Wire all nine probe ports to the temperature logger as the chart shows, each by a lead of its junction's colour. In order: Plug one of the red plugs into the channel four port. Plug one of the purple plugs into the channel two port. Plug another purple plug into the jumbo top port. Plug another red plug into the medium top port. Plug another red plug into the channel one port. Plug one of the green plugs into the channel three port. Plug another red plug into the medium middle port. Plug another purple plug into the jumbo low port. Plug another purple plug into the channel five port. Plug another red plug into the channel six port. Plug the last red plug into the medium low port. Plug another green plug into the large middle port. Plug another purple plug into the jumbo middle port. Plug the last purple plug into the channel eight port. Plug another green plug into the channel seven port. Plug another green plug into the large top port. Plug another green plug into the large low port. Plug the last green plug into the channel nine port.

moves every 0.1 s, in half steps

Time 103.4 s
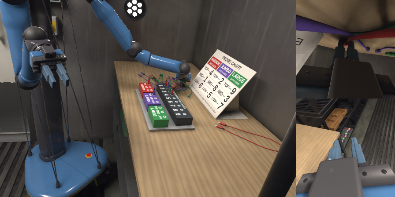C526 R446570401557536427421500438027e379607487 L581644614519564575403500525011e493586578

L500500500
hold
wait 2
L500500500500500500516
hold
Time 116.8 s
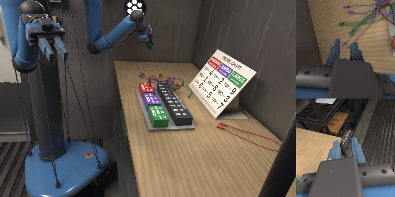C526 R446550401557536427421500438027e379587487 L519584592539576552474563427027e435587583

L499568556536516555500
R500500500 L499572547531518558500
L498574540526518559500
L495578535522518559500
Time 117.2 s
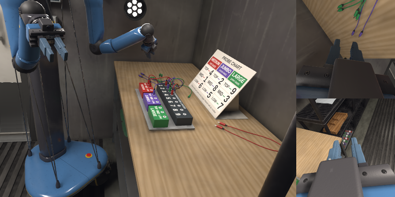C526 R447550401557536427421500438027e379587487 L519601602513574565437557447027e439587582

L493580532516518557500
L492580527509516557500
L491580526506512554500
L491576521503508549500
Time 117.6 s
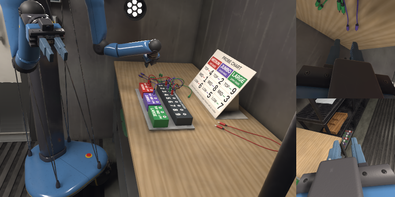C526 R447550401557536427421500438027e379587487 L517619608489570571413528459027e444587581

L488570519500504544500
L488560516497502536500
L487552514498500529500
L488542511500496521500
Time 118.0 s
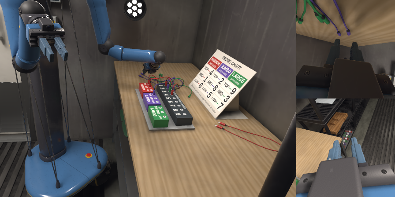C526 R447550401557536427421500438027e379587487 L514632612471565570409504459027e452586581

L489532509500496512500
L493516504498498505500
L498504501
hold
hold
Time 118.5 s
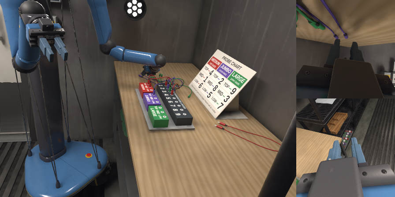C526 R447550401557536427421500438027e379587487 L513635612468564570409500458027e454585581

L486508528500500500503
L473518554
L471524558499500498500
L477524550
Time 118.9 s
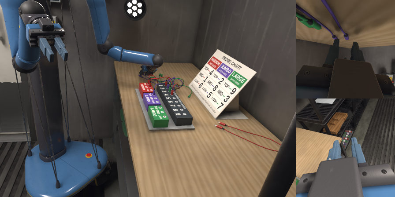C526 R447550401557536427421500438027e379587487 L509639621468564569409500458030e449586583

L483524535
L490522519
L496516509
L498508504
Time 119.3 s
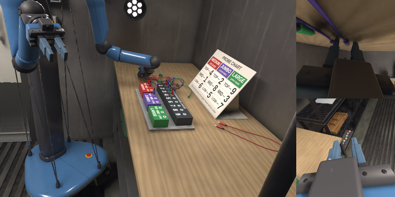C526 R447550401557536427421500438027e379587487 L506643627468564569409500458030e448586584

hold
hold
L500502500500500500471
hold
hold
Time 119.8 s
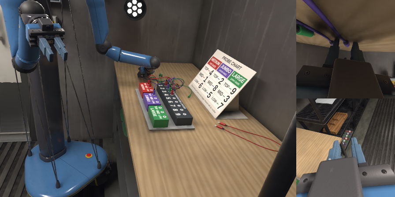C526 R446550401557536427421500438027e379587487 L506644627468564569409500458026e448586584

hold
hold
hold
hold
hold
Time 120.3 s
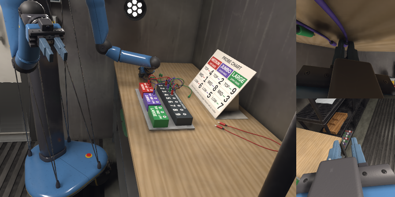C526 R446550401557536427421500438027e379587487 L506644627468564569409500458011e448586584

L501484502
L500464500
L500448496500500496500
L501436490502500492500
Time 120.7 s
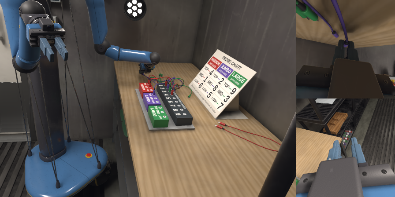C526 R447550401557536427421500438027e379587487 L507635626470565569409503458011e445587584

L505424484505498484500
L507418475505498476500
L508414466504500470500
L514414455503502461500
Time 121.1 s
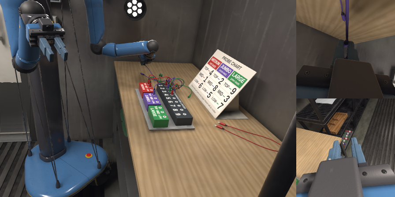C526 R447550401557536427421500438027e379587487 L508617619483568571412522458010e440587583

L517420444502504455500
L518426435499504450500
L520432422495502447500
L521442412490500446500
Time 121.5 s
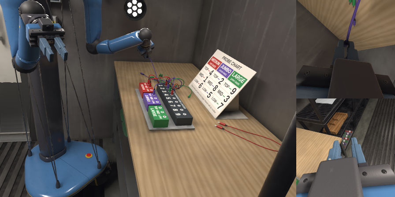C526 R446550401557536427421500438027e379587487 L512601604512571570425553459010e434587584

L523452402484498447500
L522462398478496448500
L523472390471494452500
L523480386465492455500
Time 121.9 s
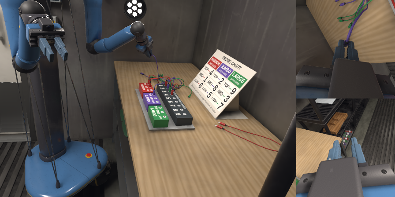C526 R447550401557536427421500438027e379587487 L517593581537573558451568446010e434587584

L521486382463488459500
L520490381460486465500
L522496380457486469500
L521502378456486472500
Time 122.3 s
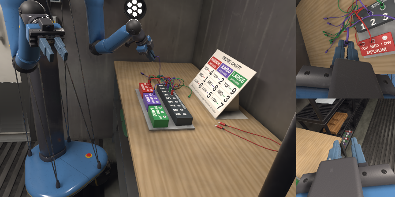C526 R447550401557536427421500438027e379587487 L521591558550576543472561425010e440587579

L519506379455490473500
L519508379455492473500
L519514379454494476500
L519520379454494480500
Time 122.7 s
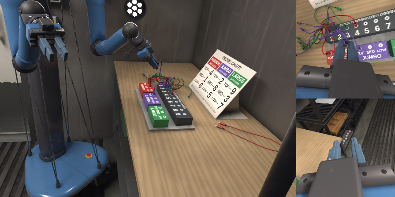C526 R447550401557536427421500438027e379587487 L525594529563575519489533406010e443587574

L517534387457496485500
L514548398462496489500
L509562423468498493500
L506568446474498494500
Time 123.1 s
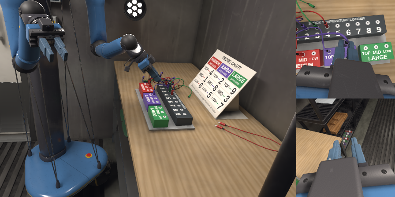C526 R447550401557537427421500438027e379587487 L528605510568573502494509401010e444586571

L503566469479500496500
L500560484487500498500
L501548493493500499500
L500536496
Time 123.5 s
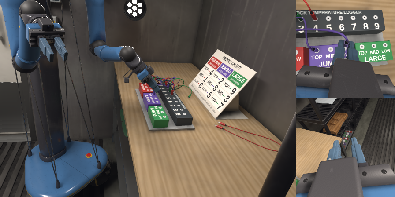C526 R447550401557536427421500438027e379587487 L528617507569572496495500400010e442587573

L499520498
L500506500
hold
hold
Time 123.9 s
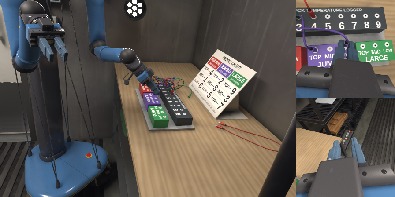C526 R447550401557536427421500438027e379587487 L528619507569572496495500400010e441587573

L497510499
L496520498
L499522498
L500520500
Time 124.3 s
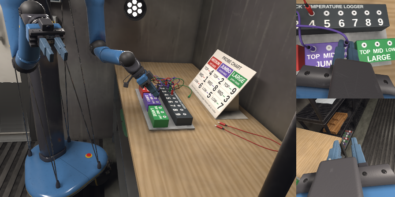C526 R447550401557536427421500438027e379587487 L528622506569572496495500400010e441587574

L500518500
L500516500
L500512500
L500508500
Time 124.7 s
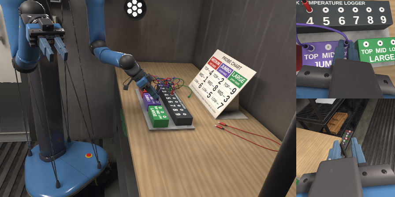C526 R446550401557536427421500438027e379587487 L528626506569572496495500400010e441587574

L500506500
hold
hold
L499510503
L499518503501500502500
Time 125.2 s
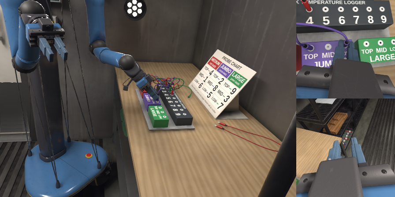C526 R446550401557536427421500438027e379587487 L528627506570572496495500400010e441587574

L498528505505500504500
L495530507506500506500
L496532509505500509500
L496526509
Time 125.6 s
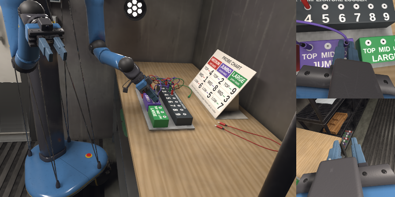C526 R446550401557536427421500438027e379587487 L528629506570572497494501400011e441587574

hold
L496524509
L498516505501498506500
L501506502499498503500
L501504502
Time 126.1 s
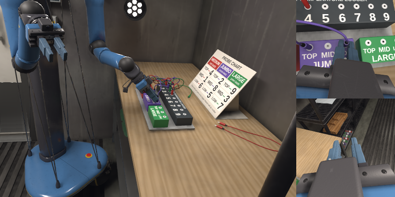C526 R446550401557536427421500438027e379587487 L528629506570572497494501400011e441587574

hold
L501504502500500500500
hold
hold
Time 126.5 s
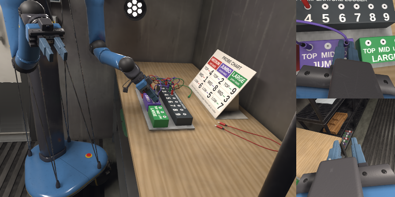C526 R446550401557536427421500438027e379587487 L528629506569572496494500400011e441587574

L501504502501500502516
hold
hold
hold
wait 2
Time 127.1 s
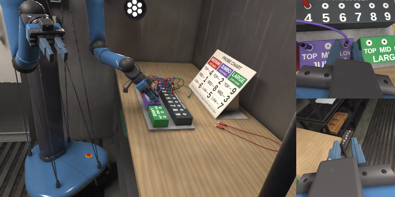C526 R447550401557536427421500438027e379587487 L528630507569572497494501400027e441587574

L497496499
L482482501
L469466502
L474450503
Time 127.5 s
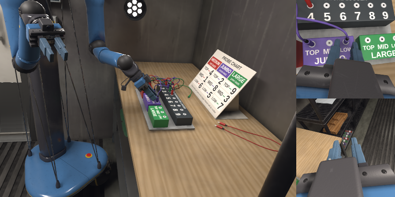C526 R447550401557536427421500438027e379587487 L524626507569572497494501400027e440587575

L488440507503500501500
L491428517514504501500
L491416528526508501500
L491416549536512503500
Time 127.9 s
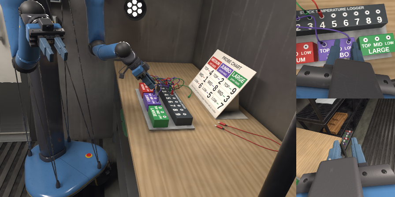C526 R447550401557536427421500438027e379587487 L522612509569573500492508401027e440587575

L490420568544514505500
L490432584548516507500
L491448594550516511500
L491464602553516516500
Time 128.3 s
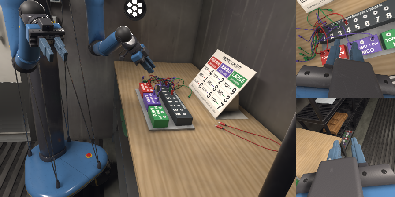C526 R446550401557536427421500438027e379587487 L519595528566573518478542412027e440587576

L489474603555518520500
L488484605554518522500
L488492605554518527500
L487500606554518531500
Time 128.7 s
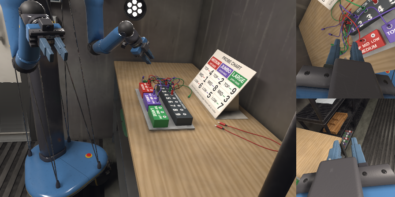C526 R447550401557536427421500438027e379587487 L517591550557572538457567439027e437587580

L486506605552518535500
L487516604549518539500
L486524602548518540500
L486538597545518543500
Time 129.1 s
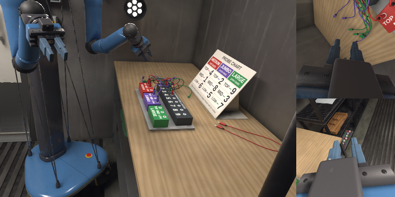C526 R447550401557536427421500438027e379587487 L515593570546570555434569469027e432587585

L486550593541518548500
L487560586537516548500
L487570579534514548500
L488580569529514548500
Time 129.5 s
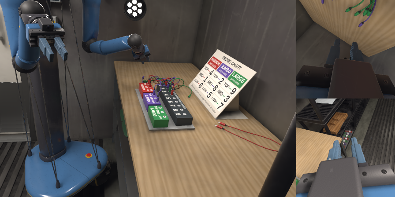C526 R446550401557536427421500438027e379587487 L511607592528564572409542499027e427587588

L491584560526512545500
L494580550520510539500
L495576540514508533500
L495566532510506526500
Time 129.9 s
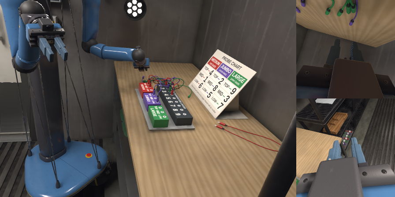C526 R447550401557536427421500438027e379587487 L510625603515559580401512510027e427587586

L497556527507504521500
L500544521503502514500
L500534516501502506500
L499518507501502502500
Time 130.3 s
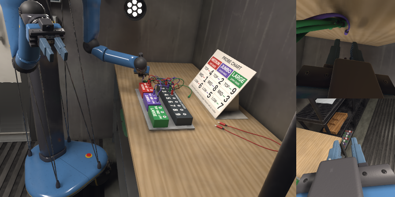C526 R447550401557536427421500438027e379587487 L510634607510557582401501512027e429587585

hold
hold
hold
L502508529498498501500
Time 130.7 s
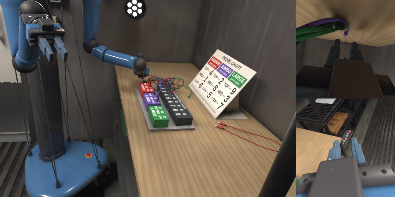C526 R446550401557536427421500438027e379587487 L510636609511557582401500513027e429587585

L506516554
L506522559
L506524547500498500500
L505522534
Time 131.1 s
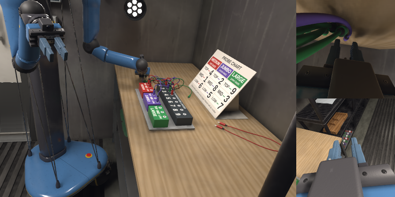C526 R447550401557536427421500438027e379587487 L511641620508557581401500511027e429587584

L503520521
L499514510
L499506503
hold
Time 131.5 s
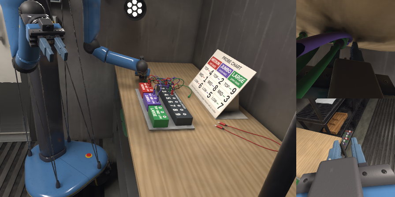C526 R447550401557536427421500438027e379587487 L511643622509557582401500511026e430587584

L500502500
L500500500500500500474
hold
hold
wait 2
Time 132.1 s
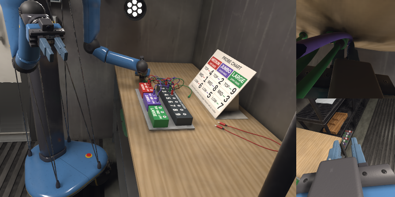C526 R447550401557536427421500438027e379587487 L511643622509557582401500511011e430587584

hold
hold
hold
L502484495
L503466489499500498500
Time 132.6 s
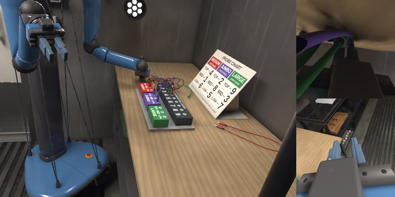C526 R447550401557536427421500438027e379587487 L511642622509557582401500511010e430587584

L505450484497498495500
L506438478494496490500
L509426472491494480500
L513418465487492473500
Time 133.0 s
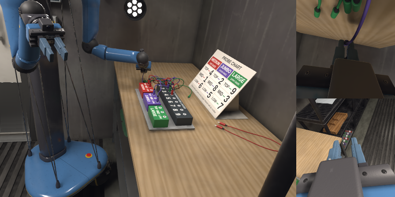C526 R447550401557536427421500438027e379587487 L513629617512560579401509508010e427587585

L516412459484488468500
L521412451481486462500
L525414442476484458500
L528420436471482457500
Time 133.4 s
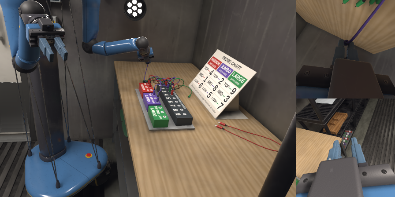C526 R447550401557536427421500438027e379587487 L516612608521566572406533497010e428587585

L535430427468480456500
L537440419465478458500
L539452411461478460500
L542462407459476461500
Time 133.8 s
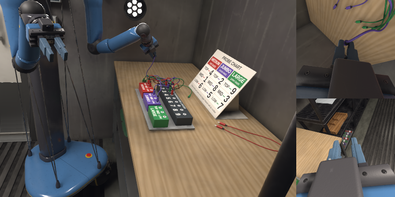C526 R447550401557536427421500438027e379587487 L524596588535575557426559468010e437587582

L543472405458476462500
L543482402455476466500
L544490399454476468500
L543496397454474471500
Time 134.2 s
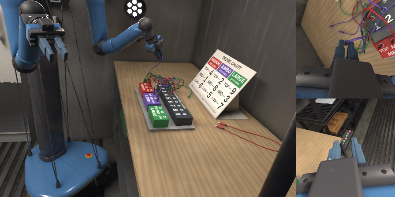C526 R447550401557536427421500438027e379587487 L534591567547579539451560436010e446586577

L542502396451476475500
L542506396451478479500
L543514397452476484500
L543522397453478485500
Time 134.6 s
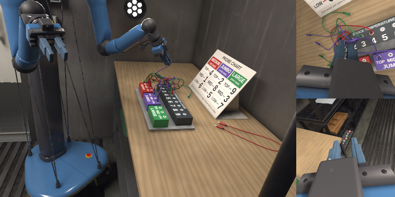C526 R447550401557536427421500438027e379587487 L543593544554582520475538411010e453585571

L539536402456480488500
L533550412460482490500
L527564434464486493500
L517572456472490495500
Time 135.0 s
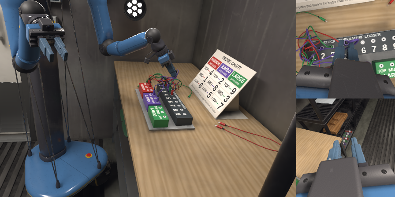C526 R447550401557537427421500438027e379587487 L549601527558581505489514402010e456584568

L510568476480492497500
L505560488486494499500
L502548496
L499536498
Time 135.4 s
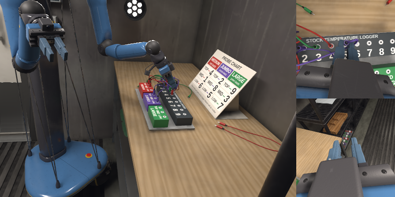C526 R447550401557536427421500438027e379587487 L551616522559581498495501400010e453584569

L499520498
hold
hold
hold
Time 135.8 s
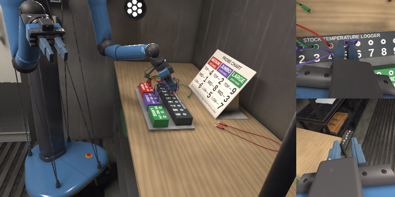C526 R447550401557536427421500438027e379587487 L551619522559581498495501400010e453584570

L498486513
L493470525
L488452536
L484436546
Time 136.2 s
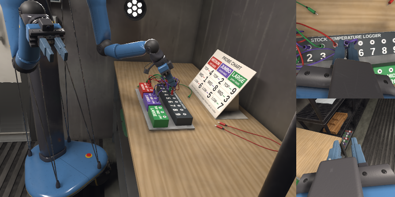C526 R447550401557536427421500438027e379587487 L550613526559581497494501400010e451585572

L482428549500500500500
L484428546
L487442535
L490458524
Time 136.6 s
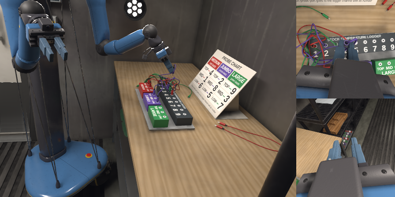C526 R446550401557536427421500438027e379587487 L546598536559581497494500400010e450586574

L495478512
hold
hold
hold
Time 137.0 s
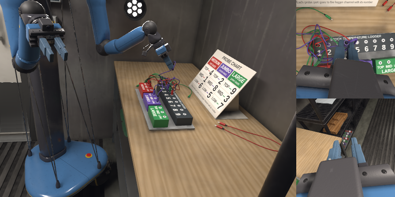C526 R447550401557536427421500438027e379587487 L546595537559581497494501400010e450586574

hold
L482476522
L464454541
L447448548
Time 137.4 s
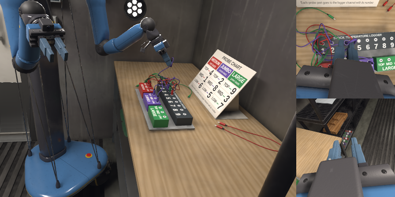C526 R447550401557537427421500438027e379587487 L543592540559581497494500400010e448586576

L436450545
L431466532
L430486514
L437506490
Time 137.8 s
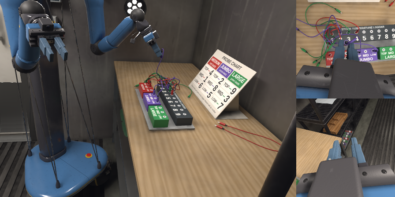C526 R446550401557536427421500438027e379587487 L527583549559581497494500400010e440587580

L447520471
L462530457
L480536452
L495536455
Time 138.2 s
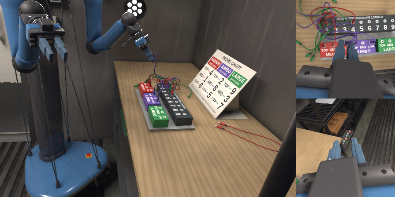C526 R446550401557536427421500438027e379587487 L519589540559581498495501400010e434587584

L503530461
L503518477
hold
hold
